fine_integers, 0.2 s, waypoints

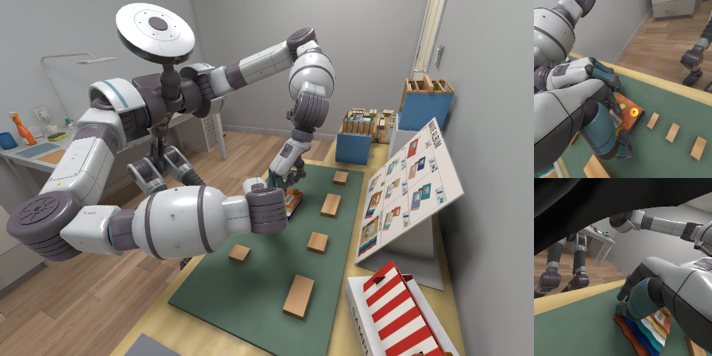R 645 -123 37, -30 30 -91, -63 65 42, 4, tips 22 46 154, 29 71 155, 6 70 154. L 697 0 62, 7 23 -97, 30 92 24, 21, tips 24 -29 134, 25 -87 136, 9 -54 93. Camera 1048 -542 506, -54 65 -53, 80 60 -7
64525,-12322,3681,10893,-26997,-5915,396,2153,4615,15354,2943,7058,15457,581,7045,15404,69682,-7,6224,4779,30511,3743,2118,2368,-2895,13374,2539,-8690,13552,879,-5416,9294

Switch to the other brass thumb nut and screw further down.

64556,-12289,3672,10871,-27017,-5882,527,2141,4582,15362,2940,7006,15466,580,7074,15446,68559,178,6133,-6510,31010,3614,2206,2372,-2890,13367,2539,-8703,13558,881,-5432,9253
